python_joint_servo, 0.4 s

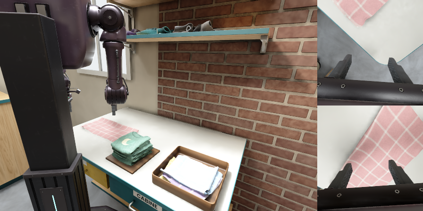R joints -5 0 -7 98 -16 -92 -67, 416 -152 127, 0 1 -100, -100 -1 0, 76. L joints 63 38 -98 93 -65 -23 52, 413 158 129, 0 0 -100, -100 -1 0, 76. Torso joints 942. Base. Camera -668 -325 530, 94 -12 -32, -12 -99 1
right.servo_j([-0.095, -0.005, -0.130, 1.704, -0.287, -1.610, -1.164])
right.gripper.move(0.076)
left.servo_j([1.092, 0.664, -1.708, 1.616, -1.137, -0.393, 0.900])
left.gripper.move(0.076)
torso.move(0.942)
base.move(0.000, 0.000, 0.000)

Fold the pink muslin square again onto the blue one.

right.servo_j([-0.056, -0.002, -0.112, 1.641, -0.379, -1.583, -1.286])
left.servo_j([1.018, 0.565, -1.667, 1.611, -1.135, -0.476, 1.158])
